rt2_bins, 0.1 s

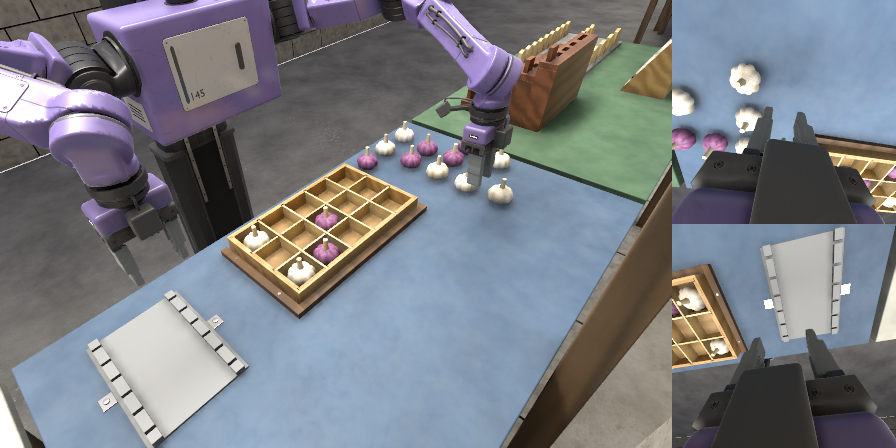R 452 -340 173, 0 0 -100, 1 -100 0, 60. L 646 259 96, 7 0 -100, 1 -100 0, 32. Base. Camera 933 -426 582, -55 51 -66, 71 70 -5

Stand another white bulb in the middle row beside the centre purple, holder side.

0 128 128 128 128 128 128 92 132 140 127 128 128 128 167 128 128 128
